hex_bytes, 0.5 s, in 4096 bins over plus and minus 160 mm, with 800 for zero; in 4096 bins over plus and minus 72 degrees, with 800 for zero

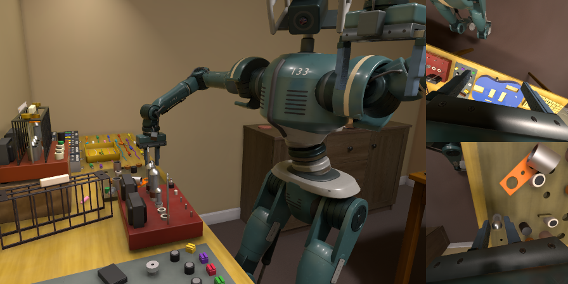R -238 394 1160, 1 100 0, -84 1 -53, 30. L 273 28 519, 0 100 0, 56 0 -83, 110. Base. Camera 437, 1 25 97, 100 -2 0

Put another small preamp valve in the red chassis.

804805814800800800FEF800800800800800800000800800800
